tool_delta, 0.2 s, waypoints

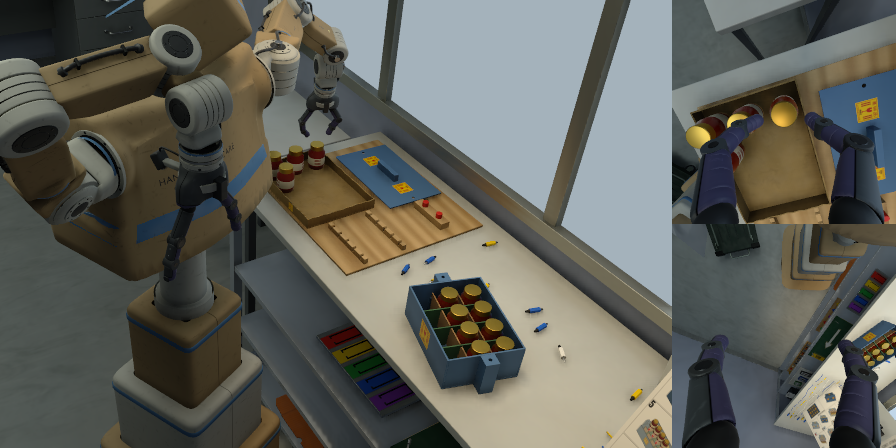R -145 711 887, 0 100 0, 54 0 84, 126, tips 0 -74 146, 0 74 147. L 27 1094 1920, -6 98 21, 96 0 30, 48, tips 0 33 146, 0 -32 146. Base. Camera 1222, 4 59 80, 100 -7 0

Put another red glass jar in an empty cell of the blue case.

R500500500500500500500 L495500515500500500499t500500500i500500500 B500500500
